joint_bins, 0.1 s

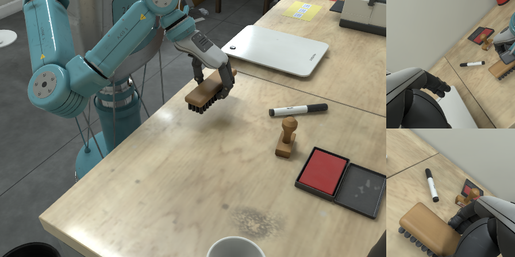R joints 61 40 -36 124 42 -102 56, 528 -200 63, 1 10 -99, 100 -8 1, 38, tips 15 18 124, 21 71 125, 4 71 126. L joints 134 12 -83 114 88 -97 102, 409 -18 217, 0 0 -100, -100 0 0, 96, tips 15 12 123, 21 -106 124, 4 -106 125. Torso joints 213. Camera 859 -797 536, -41 63 -66, 85 53 -1

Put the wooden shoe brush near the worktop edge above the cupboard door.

123 127 124 132 123 131 131 61 128 128 128 128 128 128 128 128 128 128 128 128 128 128 128 128 255 128 128 128 128 128 128 128 128 128 128
